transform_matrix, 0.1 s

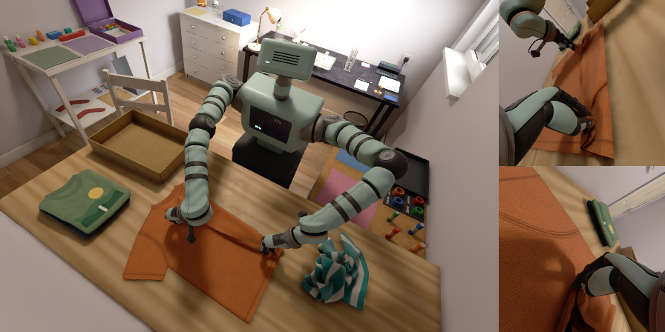R 604 -79 20, -26 0 -97, 26 -96 -7, 0, tips 13 51 97, 18 38 102, 4 41 103. L 525 233 21, 0 0 -100, -55 84 0, 0, tips 13 -34 104, 18 -46 105, 2 -44 105. Base. Camera 873 245 794, -62 -24 -75, -49 86 12
right matrix: 0.932 0.256 -0.255 0.604 0.264 -0.964 0.000 -0.079 -0.247 -0.067 -0.967 0.020; gripper: 0.000; thumb: 0.013 0.051 0.097; index: 0.018 0.038 0.102; middle: 0.004 0.041 0.103
left matrix: -0.836 -0.549 0.004 0.525 -0.549 0.836 0.002 0.233 -0.004 -0.001 -1.000 0.021; gripper: 0.000; thumb: 0.013 -0.034 0.104; index: 0.018 -0.046 0.105; middle: 0.002 -0.044 0.105
base: 0.000 0.000 0.000

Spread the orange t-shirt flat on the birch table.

right matrix: 0.930 0.255 -0.265 0.602 0.264 -0.964 0.000 -0.080 -0.256 -0.070 -0.964 0.021; thumb: 0.018 0.070 0.082; index: 0.016 0.019 0.090; middle: 0.004 0.032 0.098
left matrix: -0.836 -0.549 -0.006 0.521 -0.549 0.836 0.002 0.233 0.004 0.005 -1.000 0.026; thumb: 0.019 -0.072 0.078; index: 0.016 -0.019 0.089; middle: 0.004 -0.032 0.097
